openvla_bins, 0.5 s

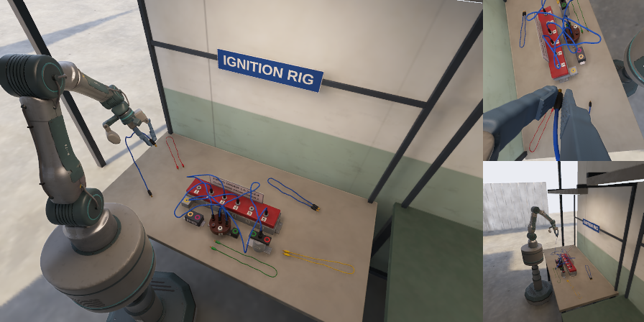R -409 -84 1187, 43 67 60, -78 61 -13, 12. Base. Camera 1179, 2 -70 -71

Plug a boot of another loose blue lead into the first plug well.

170 167 159 161 127 160 0 128 128 128
